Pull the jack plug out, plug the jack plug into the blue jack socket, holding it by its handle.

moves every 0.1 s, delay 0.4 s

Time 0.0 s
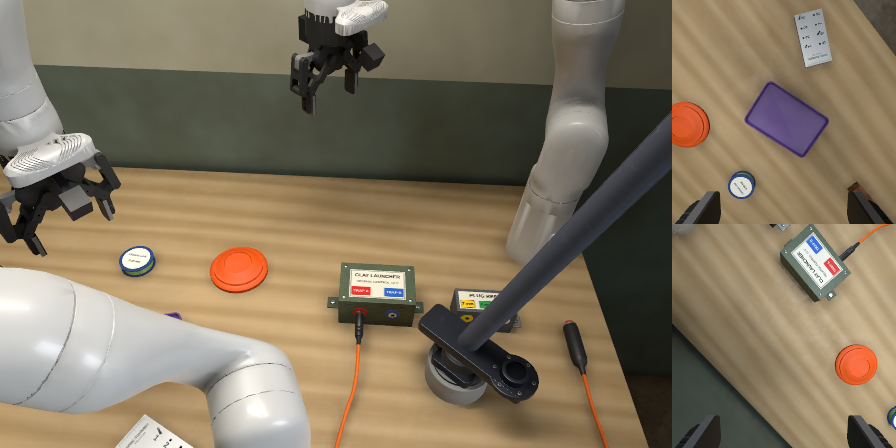C544 R501620443500600500428500430085e578524440 L417629378500600500428500430085e420544300

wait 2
R500501499
R501505495500502499500
R501509490501504497500
R501515483502506496500
R501520477502509495460
R502525471503511493460e475506490
R503529468503513492460e470509484
R503532464503514492464
R503533463504515491500
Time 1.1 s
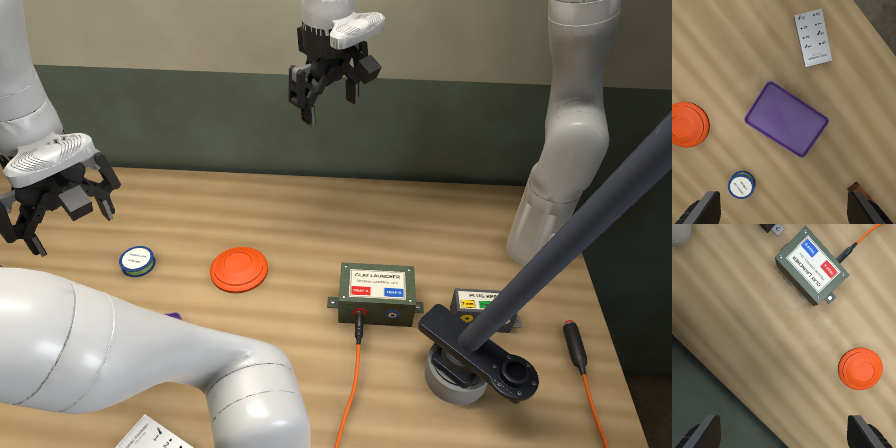C544 R501624438504600501424504435085e575525439 L417629378500600500428500430085e420544300

R503533461503515491500
R503533461503515491500
R503534462503514491500
R503534461503514491500
R502533462503515492500
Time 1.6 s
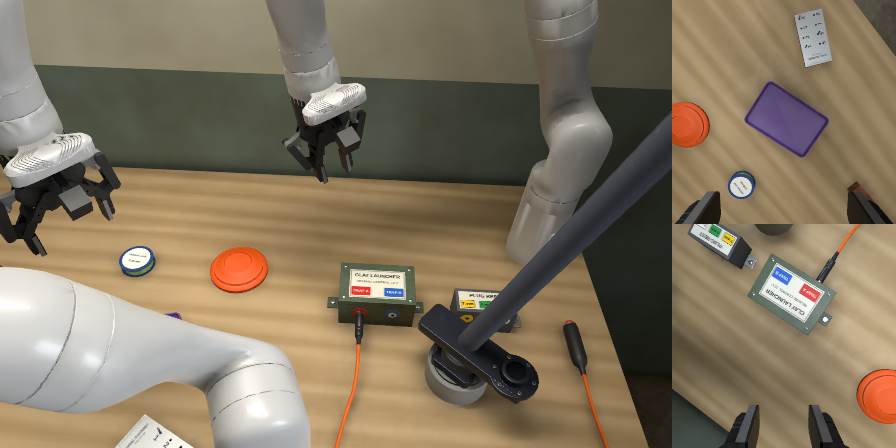C544 R502640420520598504412520457036e557531432 L417629378500600500428500430085e420543300

R503533462503515492500
R503531466503514492500e472528476
R502527469502512493500
R501521475501510495500
R501516482501507496500
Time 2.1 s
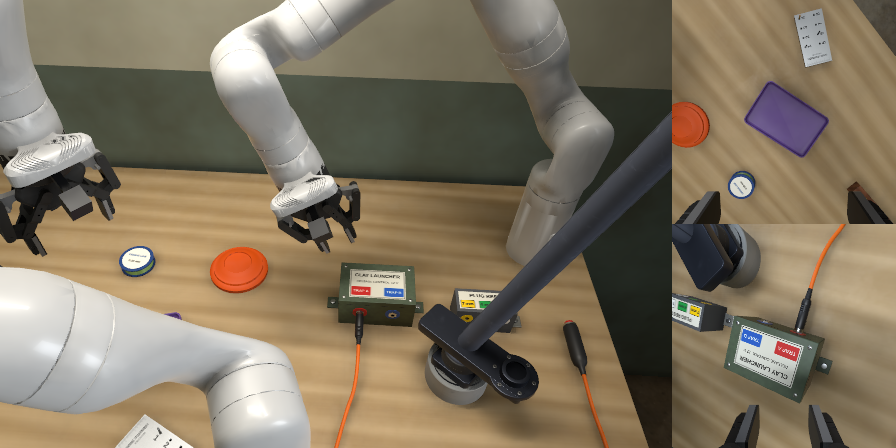C544 R504658399537593502409537484036e537543421 L417629378500600500428500430085e420543300

R500510488500504498500
R500505495500502499500
R500501498
hold
hold
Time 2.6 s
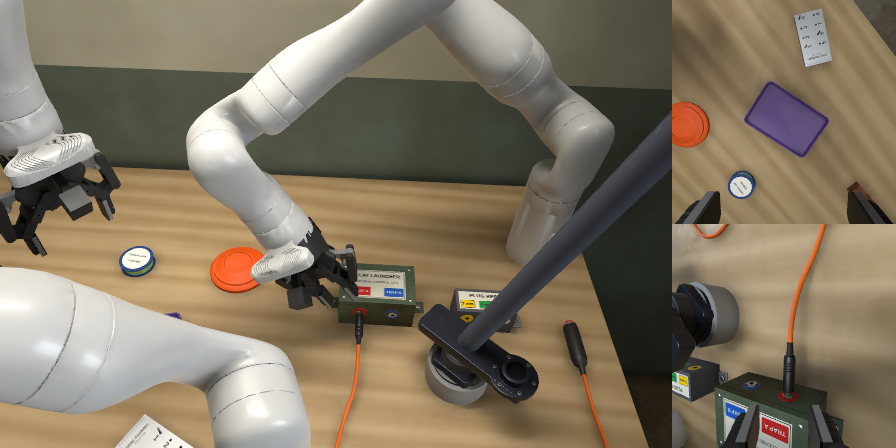C544 R504672383549587497413549505036e524557411 L417629378500600500428500430085e420543300

hold
R500502501
R502506501
R505512502
R509518503
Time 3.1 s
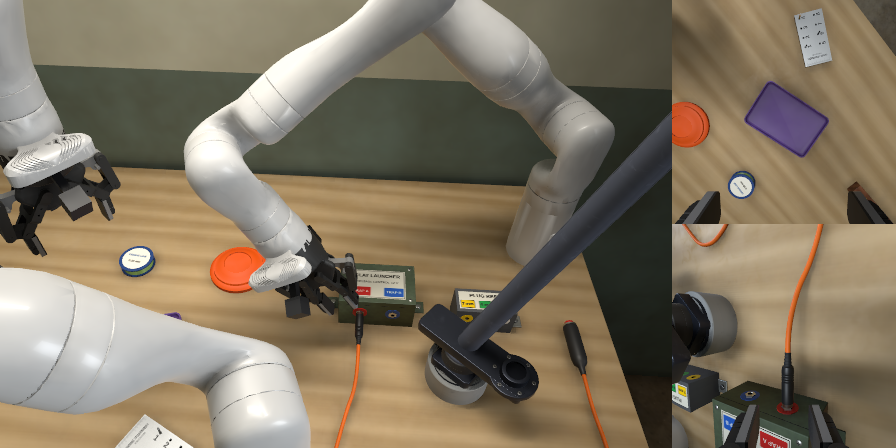C544 R505673382550587496414550507037e523558411 L416629378500600500428500430085e420543300

R510521503
R511521502
R511520500500500500500
R511519499
R508513499
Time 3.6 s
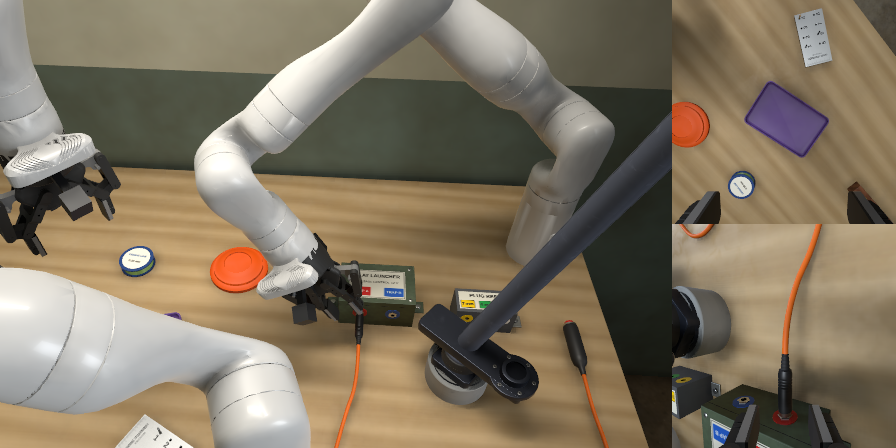C544 R507680383550587496414550507036e522559411 L417629378500600500428500430085e420544300

R504506500
R501502500
hold
hold
R500500500500500500463
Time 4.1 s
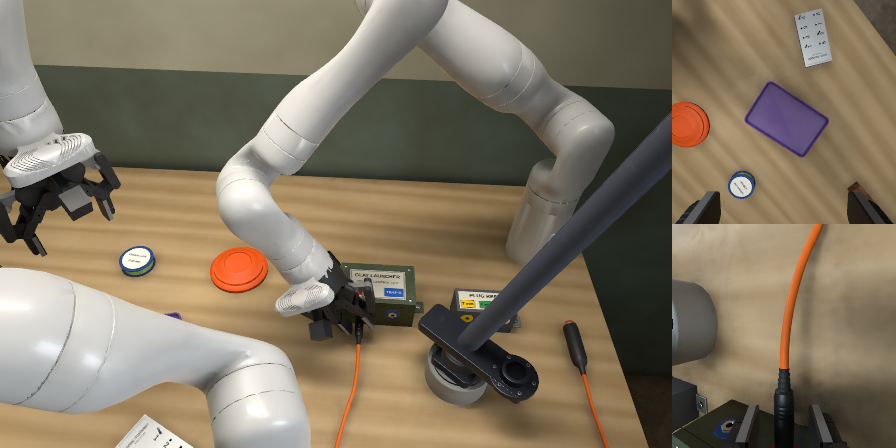C544 R512689383550586496414550507036e520562410 L417629378500600500428500430085e420544300

hold
hold
hold
hold
hold
hold
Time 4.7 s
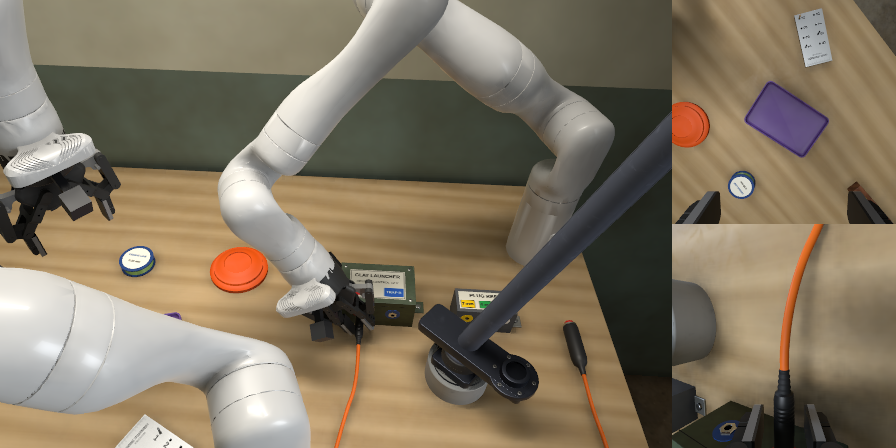C544 R513689383550587496414550507021e520562410 L417629378500600500428500430085e420544300

hold
R499500499
R499500497
R499500493
R499499487
R499499482
R499499478
R498499478
R499500482
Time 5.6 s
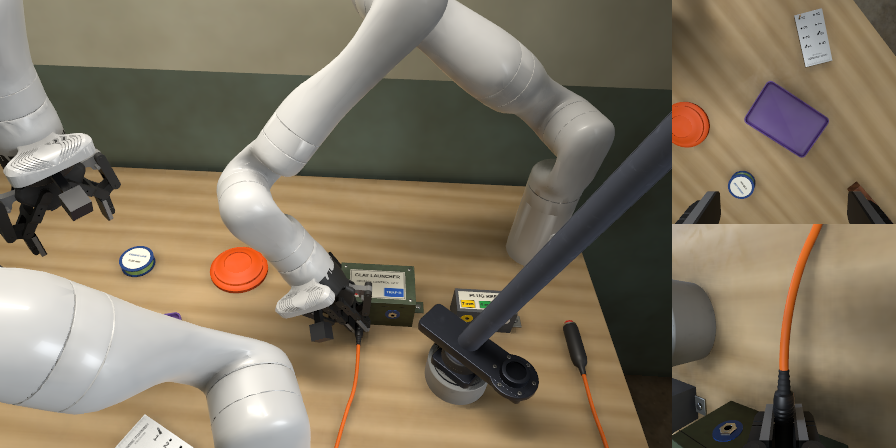C544 R513689383550586497414550507012e520562410 L417629378500600500428500430085e420543300

R503500492e503499492
R508500496
R514500498
R521500499
R525500499
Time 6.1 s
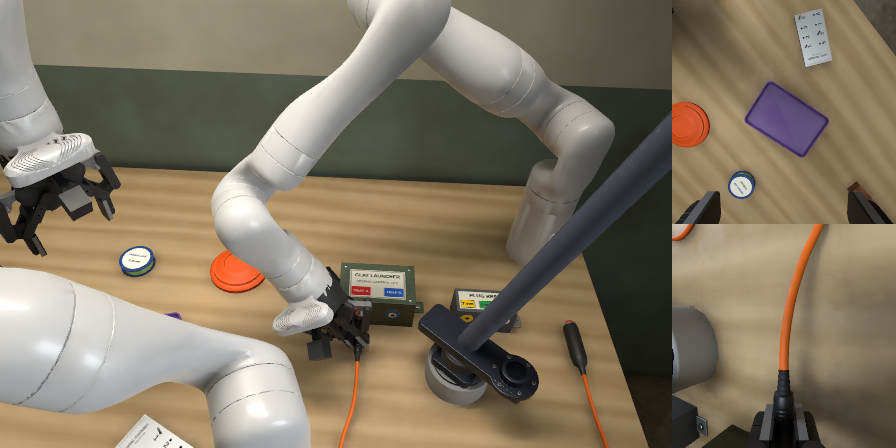C544 R512689374550587496414550507012e520564405 L417629378500600500428500430085e420543300

R522499500
R517500501
R510499500
R505499500
hold
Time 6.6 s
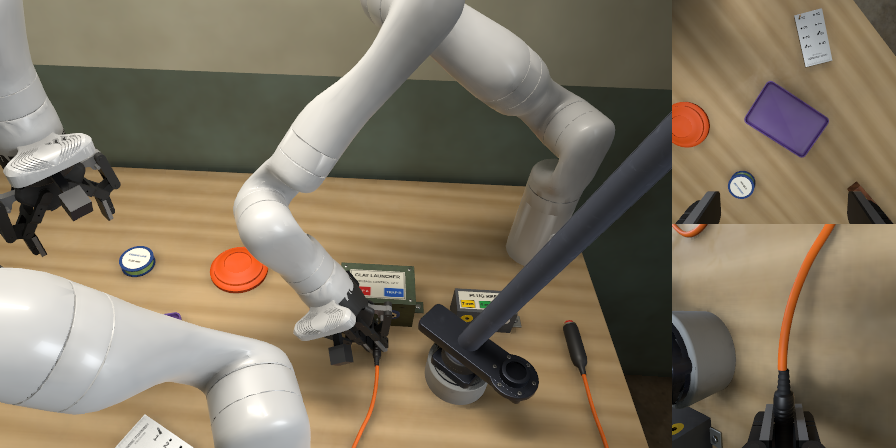C544 R521689373550587496414550507012e523560404 L416629378500600500428500430085e420544299

hold
hold
R500501501
R500501503
R500500506
R500500507
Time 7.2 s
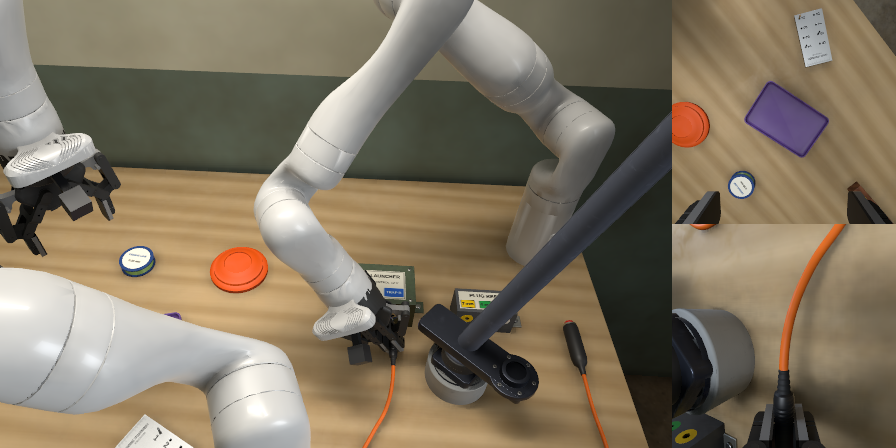C544 R526689373550587496414550507012e526558404 L417629378500600500428500430085e420544300

R500500507
R500501509
R500501508500500500500
R500501507501500500500
R500501508
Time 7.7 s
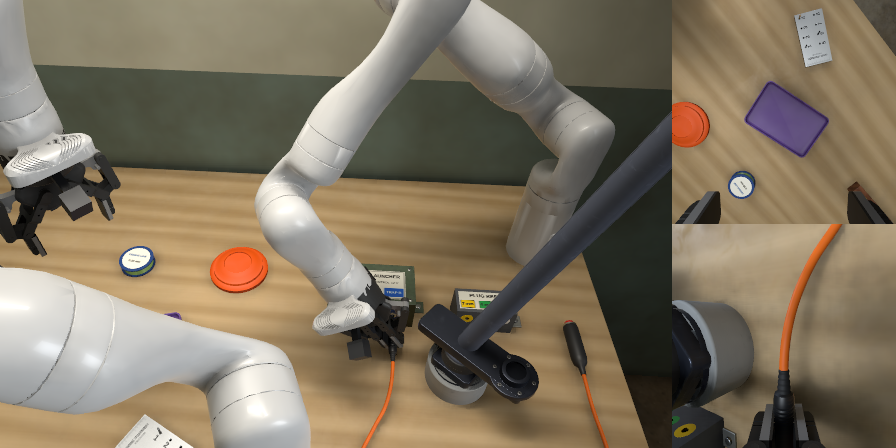C544 R526689375550587496414550507012e525557405 L417629378500600500428500430085e420544300

R500501507
hold
hold
R500501506
R501501510
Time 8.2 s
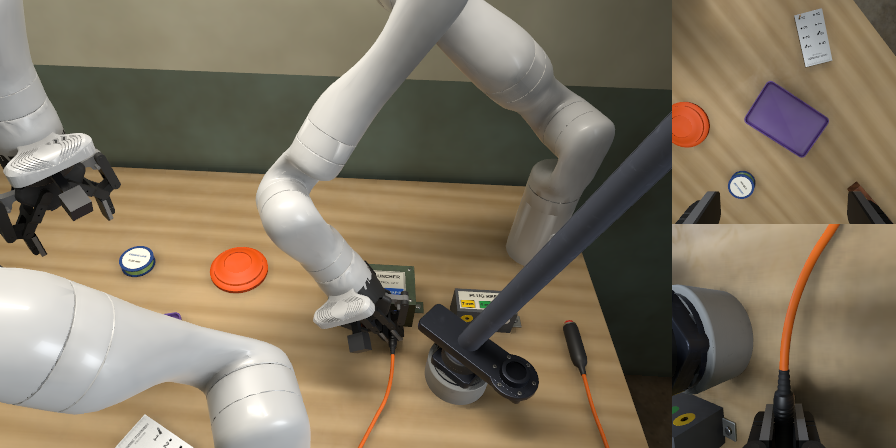C544 R526689378550586497414550507012e525557407 L417629378500600500428500430085e420544300

R501501513
R501502516
R501502516
R501502512502500499500
hold
hold
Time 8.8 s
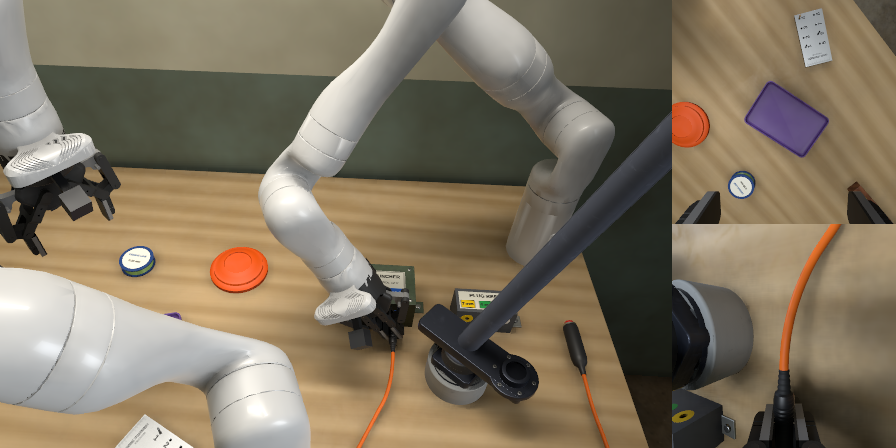C544 R526689379549587496413550507012e526556408 L417629378500600500428500430085e420544300

hold
R500502508
R500501506501500500500
R500501503
R500500501500500500500
R500500499
R500500498
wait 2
R500500498499500500524
hold
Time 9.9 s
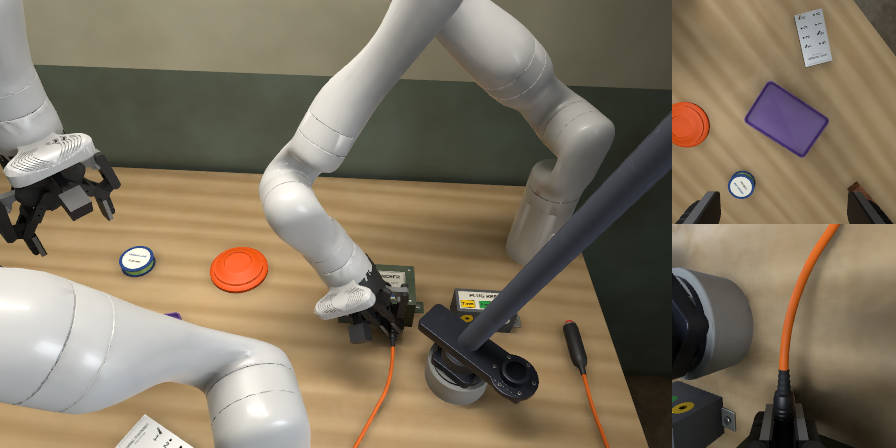C544 R527689381550587496414550507012e525556409 L417629378500600500428500430085e420544300

hold
R500500498
hold
hold
R499498500
R497495500
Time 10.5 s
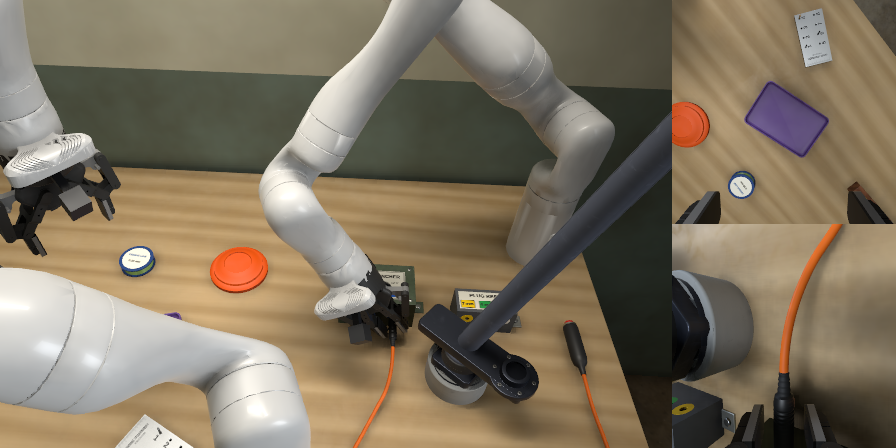C544 R526689381550587496414550507036e525556409 L417629378500600500428500430085e420544299

R493489500
R489480499
R484473498e509491500
R483470496
R483470495
R483471494
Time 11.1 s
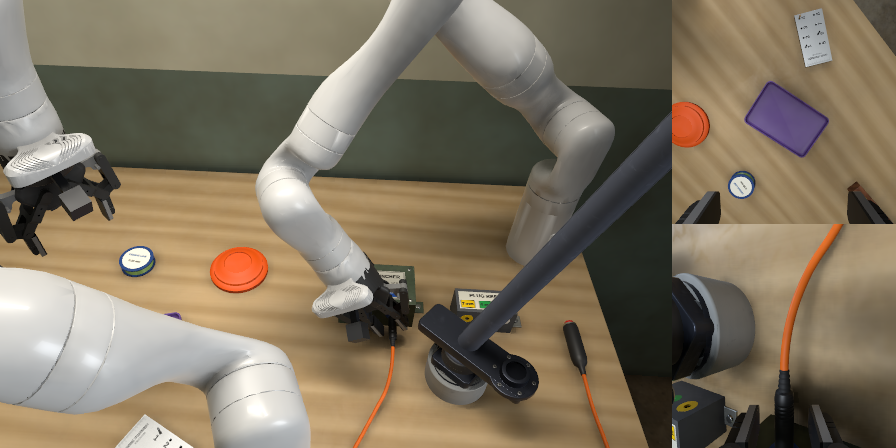C544 R525687381550587496414550507036e526555410 L417629378500600500428500430085e420544300

R487477495
R492486496
R496493498
hold
hold
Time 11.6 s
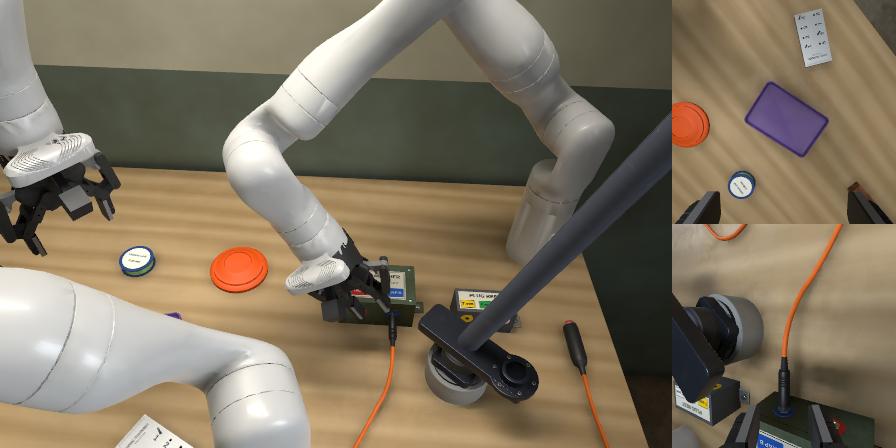C544 R516671379549587495413550507036e530551411 L417629378500600500428500430085e420543300

hold
hold
hold
hold
hold
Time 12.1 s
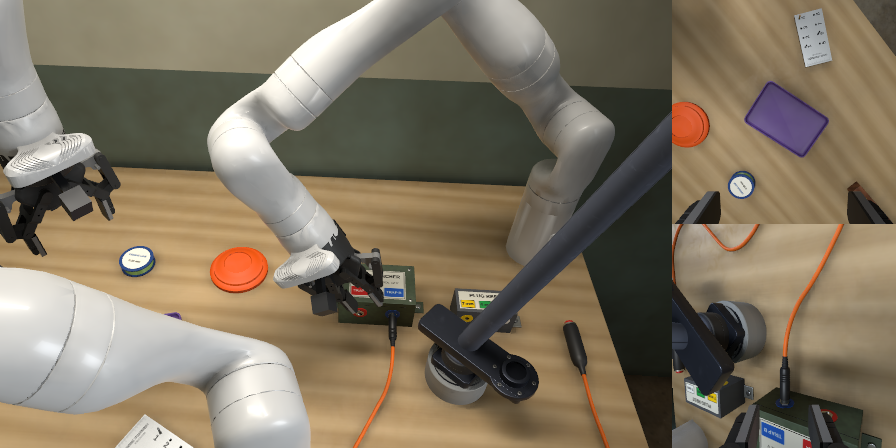C544 R514667378550587495414550507036e530551411 L416629378500600500428500430085e420543300

hold
hold
hold
hold
hold
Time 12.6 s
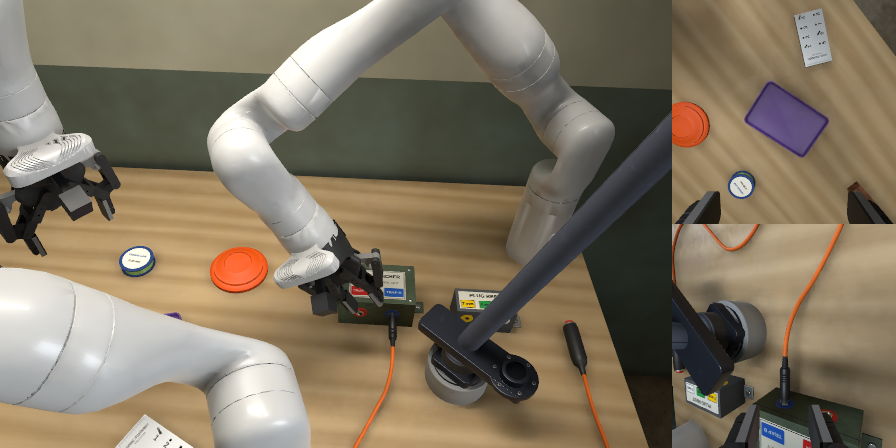C544 R514667378550587495414550507036e530551411 L416629378500600500428500430085e420544300

done
